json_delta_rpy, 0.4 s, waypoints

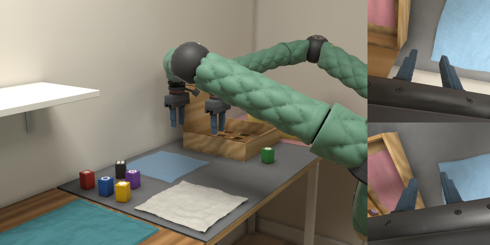R 721 -42 132, 0 0 -100, 0 100 0, 41. L 915 -41 131, 0 0 -100, 0 100 0, 41. Base. Camera -121 1277 564, 59 -77 -25, -80 -60 -1

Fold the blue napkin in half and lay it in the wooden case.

{"right": {"position": {"x": 46.2, "y": 144.4, "z": -39.5}, "rotation": {"roll": 0.2, "pitch": -0.2, "yaw": 0.0}}, "left": {"position": {"x": 43.1, "y": 143.7, "z": -39.5}, "rotation": {"roll": 0.1, "pitch": 0.0, "yaw": 0.0}}, "base": {"forward": 0.0, "left": 0.0, "turn_left": 0.1}}
